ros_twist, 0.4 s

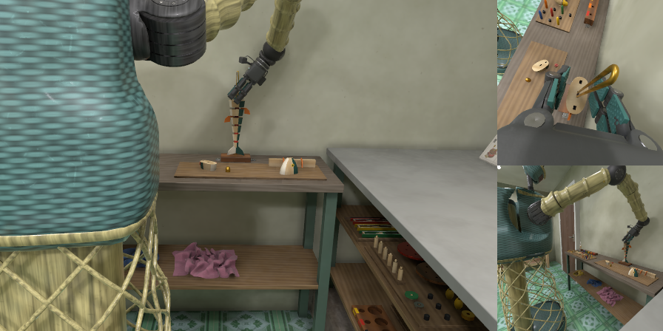R 855 -379 260, -1 62 -78, 100 0 -1, 46. Base. Camera -826 -316 463, 96 -7 -28, -6 -100 3

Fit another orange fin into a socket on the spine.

twist: {linear: {x: -0.003, y: -0.096, z: 0.026}, angular: {x: 0.00, y: 0.00, z: -0.04}}
gripper: {position: 0.046}
cmd_vel: {linear: {x: 0.000, y: 0.000}, angular: {z: 0.000}}
